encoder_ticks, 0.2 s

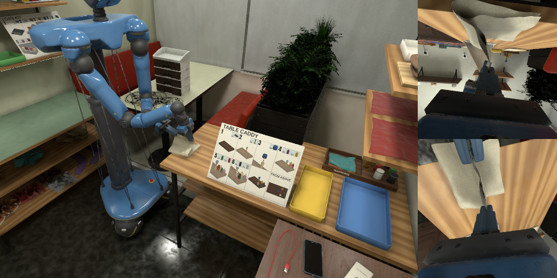R joints -18 28 90 10 -102 23, 599 -7 102, 19 24 -95, 0 97 25, 2. L joints -48 -9 110 -62 -55 58, 493 -9 107, 96 0 -27, 3 100 9, 2. Torso joints 721. Base. Camera 1252 -1013 915, -39 73 -56, 88 48 2
1842,2363,3069,2161,888,2306,2,1497,1946,3301,1344,1424,2712,2,721,0,0,2048

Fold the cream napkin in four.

1816,2376,3046,2113,883,2305,0,1506,1938,3306,1354,1428,2803,0,721,0,0,2048
